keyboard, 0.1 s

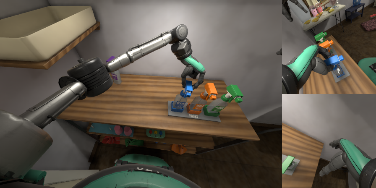R 543 194 306, 0 100 0, 28 0 96, 96, tips 15 -12 123, 21 106 124, 4 106 125, -13 107 122, -28 104 102. L 219 322 303, -4 97 -25, -98 1 22, 20, tips 15 -29 124, 24 -63 125, 6 -64 125, -10 -43 56, -22 -42 51. Base. Camera 545, -1 78 62, 100 1 0

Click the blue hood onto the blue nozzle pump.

L> f4 s1 x15 index 0 1 1 middle 0 1 0
